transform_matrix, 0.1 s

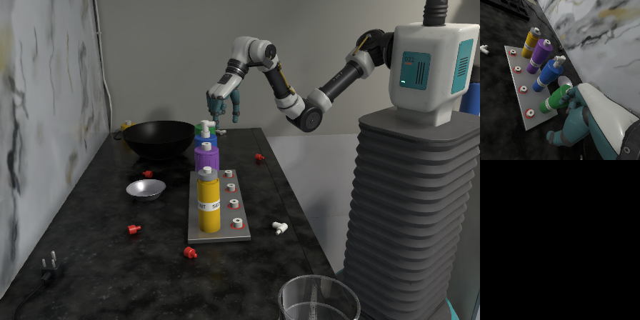R 583 -302 172, 0 0 -100, 99 10 0, 41, tips 15 6 124, 15 81 126, 7 44 74, -10 40 66, -22 39 60. Base. Camera 1278 583 503, -60 -71 -37, -76 65 0
matrix: -0.103 0.995 0.003 0.583 0.995 0.103 -0.002 -0.302 -0.003 0.003 -1.000 0.172; gripper: 0.041; thumb: 0.015 0.006 0.124; index: 0.015 0.081 0.126; middle: 0.007 0.044 0.074; ring: -0.010 0.040 0.066; little: -0.022 0.039 0.060
base: 0.000 0.000 0.000

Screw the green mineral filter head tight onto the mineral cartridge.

matrix: -0.240 0.971 0.002 0.605 0.971 0.240 -0.002 -0.281 -0.002 0.002 -1.000 0.170; gripper: 0.042; index: 0.016 0.083 0.126; little: -0.021 0.040 0.059
